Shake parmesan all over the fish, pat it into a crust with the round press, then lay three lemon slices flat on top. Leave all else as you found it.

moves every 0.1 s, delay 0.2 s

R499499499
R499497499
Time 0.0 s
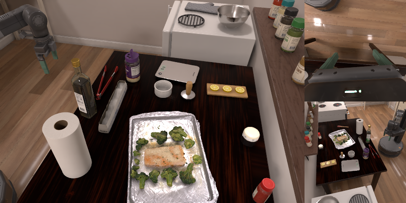C543 R380664483500600500504500600110e300610437

R499491499e500493500
R499484499e500484500
R499477499e500480500
R499473499e501481501
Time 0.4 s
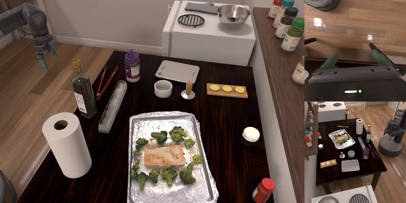C543 R380662483500600500504500600110e300608437

R499475499e501481501
R499478499e501481501
R499480500e500481501
R499479500e500480501
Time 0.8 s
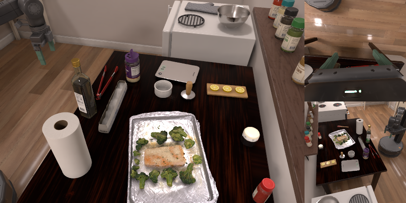C543 R380651483500600500504500600110e300599437

R499479499e500479500
R499478499e500479500
R499478499e500479500
R499481499e500479500
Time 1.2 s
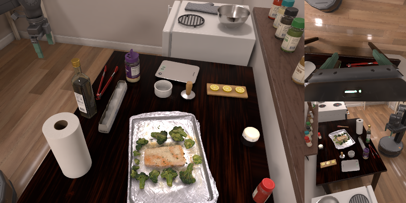C543 R380642483500600500504500600110e300590437

R499488499e500483500
Re500493500
hold
hold
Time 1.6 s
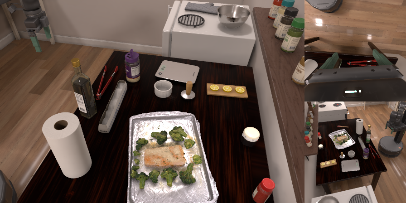C543 R380636483500600500504500600110e300581437

hold
hold
hold
B502503500
B506507499
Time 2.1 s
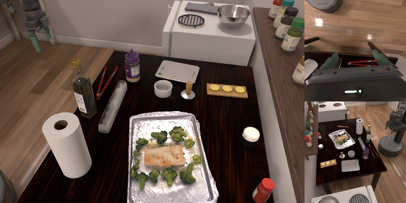C543 R380636483500600500504500600110e300581437

B510512498
B514516498
B517520497
B521525497
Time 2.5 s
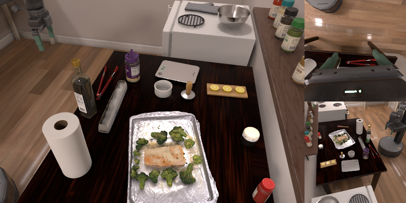C543 R384636486500600500504500600110e302581440

B524529496
B527532496
B530535495
B533538495
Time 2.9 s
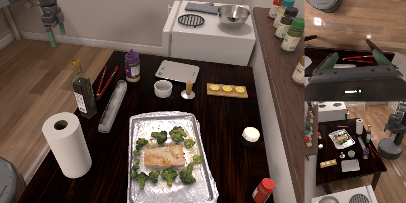C543 R396636495500600500505500600110e313581449

B535542494
B538545494
B540547494
B542549494
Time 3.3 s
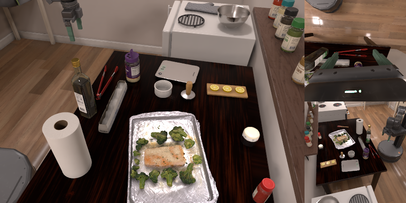C543 R414636508500600500507500600110e329581463

B543551493
B544553493
B546554493
B547555492
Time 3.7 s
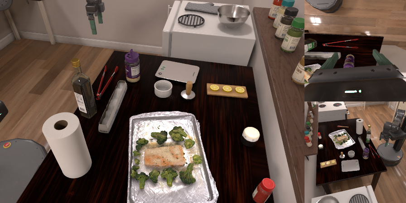C543 R437636525500600500509500600110e351581481

B547555492
B547555493
B547555493
B546555492
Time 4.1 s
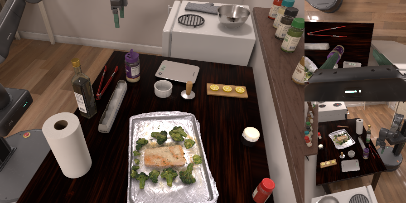C543 R462636542500600500511500599110e375581500

B546554492
B545553493
B543551494
B541549494
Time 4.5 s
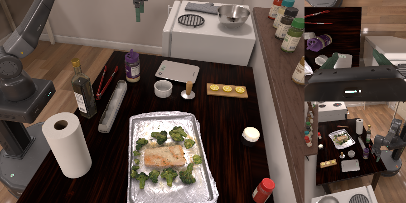C543 R488636559500600500514500599110e400581519

B540547494
B538545494
B535542494
B532538494
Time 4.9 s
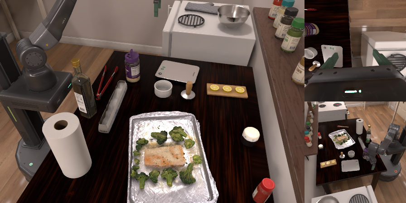C543 R512636574500600500515500599110e423581536

B530535495
B527532496
B524528497
B520524497
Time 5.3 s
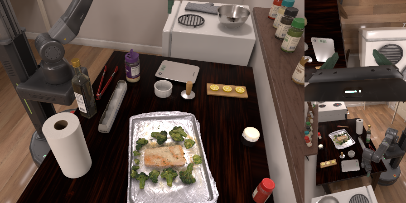C543 R530636584500600500517500599110e442581548

B517520497
B513516498
B510511499
B506507499
